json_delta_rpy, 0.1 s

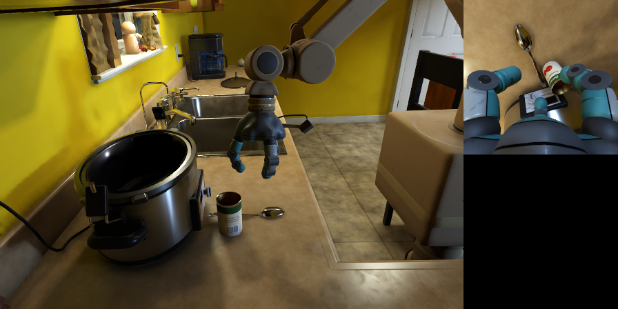R 205 -617 134, 24 -6 -97, 77 -60 23, 60, tips 0 -40 119, 35 20 119, -35 20 119. Camera 794 -643 446, -90 -5 -43, -3 100 -5

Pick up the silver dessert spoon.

{"arm": {"position": {"x": 0.1, "y": 3.5, "z": -4.1}, "rotation": {"roll": -0.3, "pitch": 1.9, "yaw": 5.7}}}
